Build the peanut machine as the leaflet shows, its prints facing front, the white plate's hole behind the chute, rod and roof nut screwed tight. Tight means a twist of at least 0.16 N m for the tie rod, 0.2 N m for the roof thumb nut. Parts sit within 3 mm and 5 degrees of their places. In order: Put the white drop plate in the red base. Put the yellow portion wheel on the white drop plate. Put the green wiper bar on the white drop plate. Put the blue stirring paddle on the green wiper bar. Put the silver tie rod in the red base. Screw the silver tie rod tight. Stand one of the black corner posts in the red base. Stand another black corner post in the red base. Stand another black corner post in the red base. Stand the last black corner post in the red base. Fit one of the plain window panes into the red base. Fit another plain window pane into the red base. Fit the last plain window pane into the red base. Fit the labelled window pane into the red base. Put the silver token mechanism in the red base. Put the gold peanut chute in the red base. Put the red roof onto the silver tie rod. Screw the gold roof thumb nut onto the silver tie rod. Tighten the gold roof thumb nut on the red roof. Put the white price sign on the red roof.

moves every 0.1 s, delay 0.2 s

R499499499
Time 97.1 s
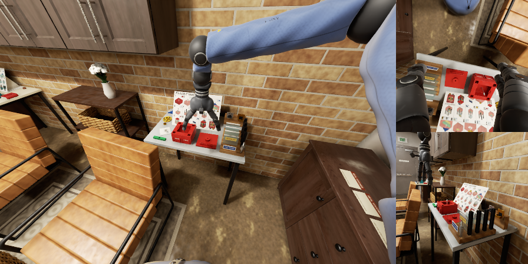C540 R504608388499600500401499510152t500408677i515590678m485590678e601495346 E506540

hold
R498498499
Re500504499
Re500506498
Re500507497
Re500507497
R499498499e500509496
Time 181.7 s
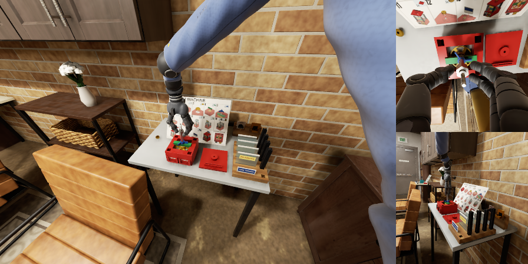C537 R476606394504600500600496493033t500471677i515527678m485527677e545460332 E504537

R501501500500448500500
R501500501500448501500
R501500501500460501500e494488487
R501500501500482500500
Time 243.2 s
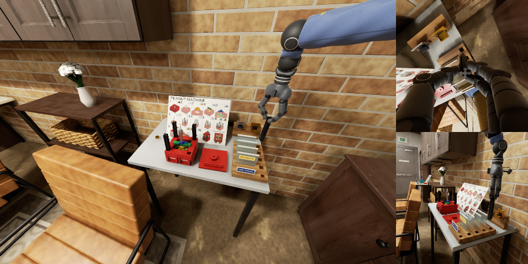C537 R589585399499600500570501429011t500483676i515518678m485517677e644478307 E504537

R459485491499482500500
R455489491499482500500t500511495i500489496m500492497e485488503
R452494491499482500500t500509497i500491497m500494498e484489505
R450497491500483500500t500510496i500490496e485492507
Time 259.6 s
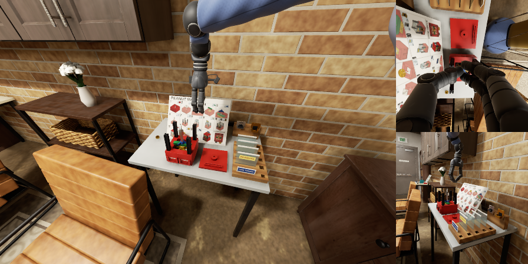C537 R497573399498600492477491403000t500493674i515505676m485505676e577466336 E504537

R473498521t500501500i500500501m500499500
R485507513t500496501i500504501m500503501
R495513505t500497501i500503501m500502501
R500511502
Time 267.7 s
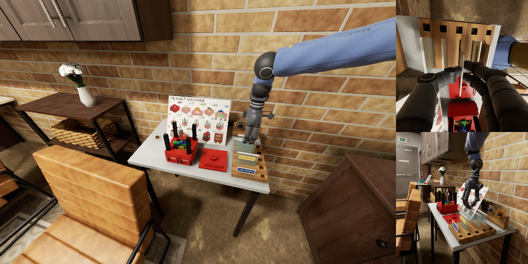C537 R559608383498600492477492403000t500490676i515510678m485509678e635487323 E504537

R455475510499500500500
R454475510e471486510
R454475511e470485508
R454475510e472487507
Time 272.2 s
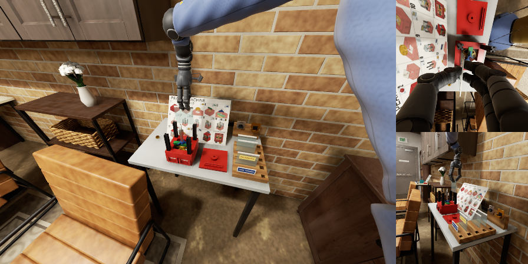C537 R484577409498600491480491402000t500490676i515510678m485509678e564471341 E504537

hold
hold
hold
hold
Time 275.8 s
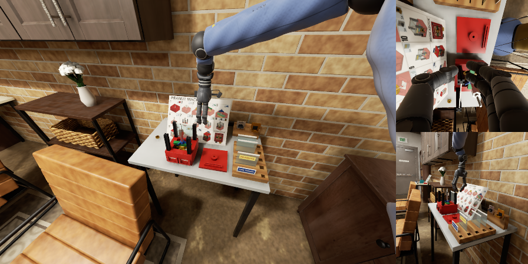C537 R512595403497600492478491403016t500480677i515518678m485519679e595477340 E504537

R551513492500501499500e546506483
R551513491e546506481
R551513490e544506480
R550513491e548516482
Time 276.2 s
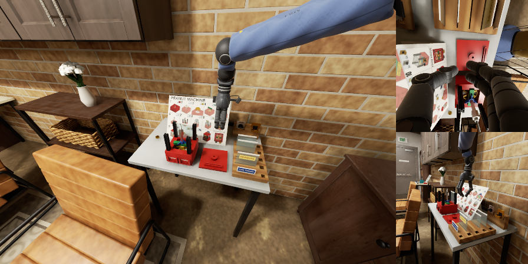C537 R538602399497600492478491403016t500480677i515518678m485519678e613480334 E504537

R549512491e551523482
R548512491500501499500
R542510493
R533508494
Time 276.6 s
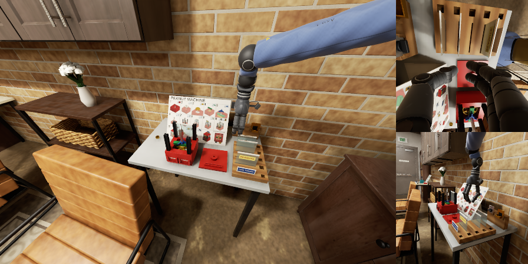C537 R560608395497600492477492403016t500480677i515518678m485519678e632486326 E504537

R524506496
R517504497
R509503499
R502501500
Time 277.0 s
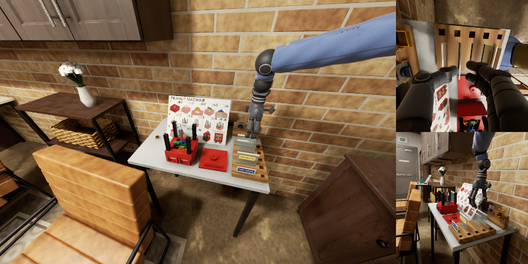C537 R572610393498600492477492403016t500480677i515518678m485519678e640489321 E504537

hold
hold
hold
hold
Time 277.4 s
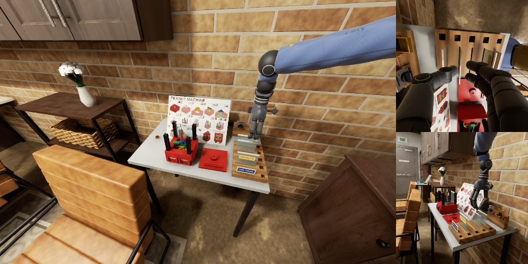C537 R573611393498600492477492403016t500480677i515518678m485519678e640489321 E504537

R500510501e506505498
R500519501e508510500
R500522500500500501500e509514501
R500521500
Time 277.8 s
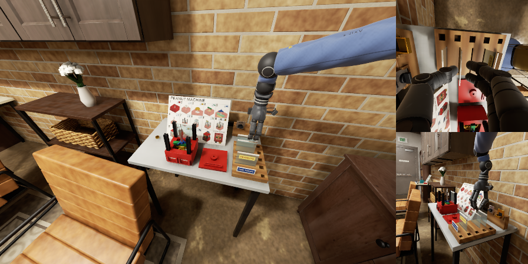C537 R574615393498600492477492403016t500480677i515518678m485519678e640491323 E504537

R499518500
R498513501500500500500e511517501
R499507500e511514499
R500503500
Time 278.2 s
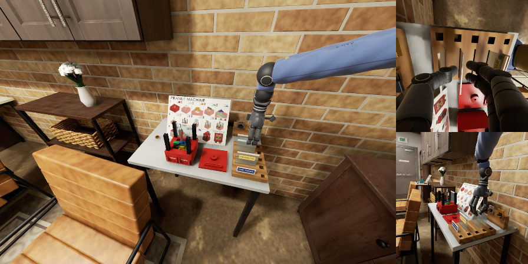C537 R573623393497600491477491403016t500480677i515518678m485519678e641496325 E504537

hold
hold
hold
hold
hold
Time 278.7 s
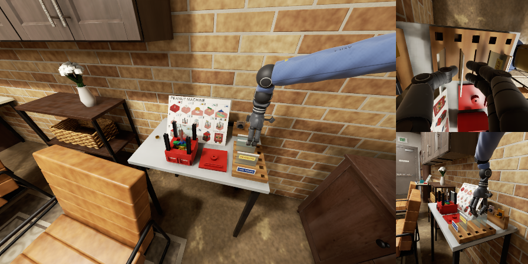C537 R574623393497600492477491403016t500480677i515518678m485519678e642497325 E504537

R499499500
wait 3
Rt500506499i500495500m500496500
hold
Rt500506500i500495500m500496500
Rt500504500i500495500m500496500
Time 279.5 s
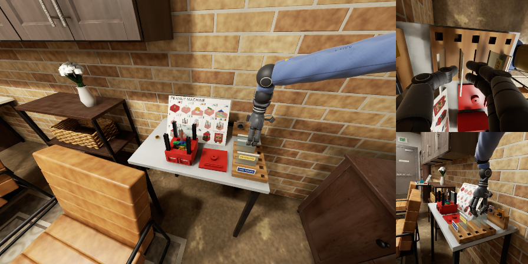C537 R574623393497600492477491403009t500484676i515515678m485516678e642497325 E504537

Rt500504500i500495500m500496500
Rt500505500i500495500m500496500
Rt500499500i500499500m500496500
Rt500499500m500495501
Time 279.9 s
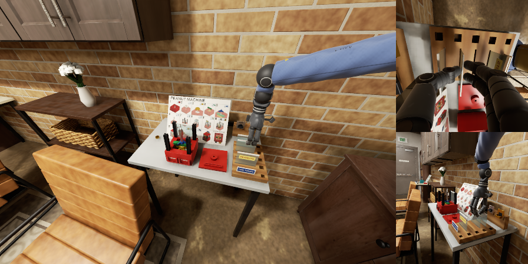C537 R574623393497600492477491403001t500488677i515511678m485512678e642497325 E504537

Rt500508496i500493497m500495498
Rt500517492i500487494m500491495
Rt500523489i500483493m500487493
R499498500i500484493m500486493
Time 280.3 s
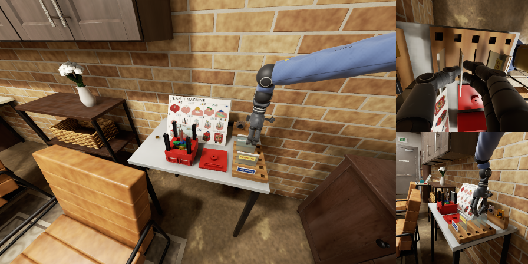C537 R574623393497600492477491403000t500489676i515509678m485510678e642497325 E504537

R499489500t500520490
R497479500i500483492
R491475501500497500500
R483476502500493500500
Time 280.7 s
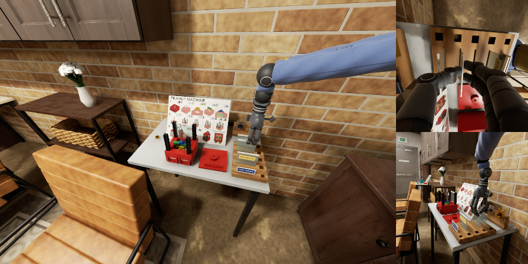C537 R574620393497600492477491403000t500490676i515510678m485510678e642495323 E504537

R471475504500489499500e482483504
R461472506500484499500e473479508
R454471506499482500500e470479509
R454472506499482500500e469479508
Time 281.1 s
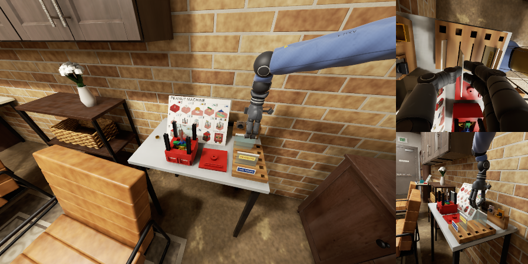C537 R564608394499600492489492401000t500490676i515509678m485510678e632487326 E504537

R454472506500481500500e469479506
R453472505500481500500e469480505
R453471506500481501500e468481504
R454471506500481501500e467481502
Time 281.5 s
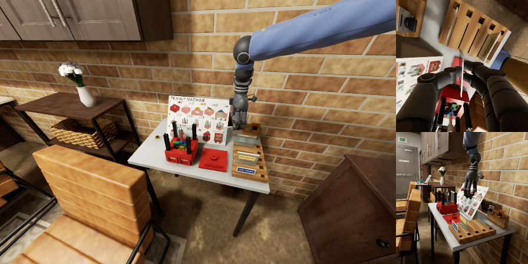C537 R544596396502600492518491402000t500490676i515509678m485510678e614477331 E504537

R454471505500482500500e465481500
R453471505500482500500e464481499
R453471505500482500500e464481498
R453472505500481500500e463482497
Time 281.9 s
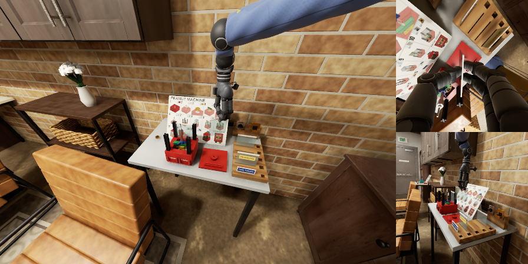C537 R524582398504600492545492411000t500490676i515509678m485510678e595467332 E504537

R452474505500481501500e463483495
R452476504500482501500
R452478504500482500500
R452482505500481500500
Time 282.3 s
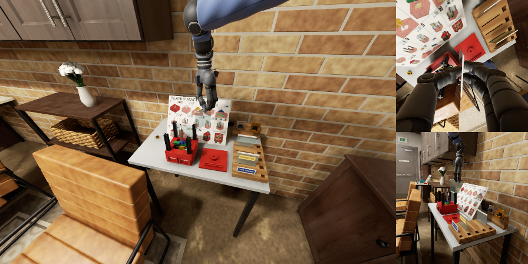C537 R504570400505600493569491428000t500490676i515509678m485510678e574460331 E504537

R452488505500481500500
R453493504500481501500
R453502504500482501500
R456510504500482501500
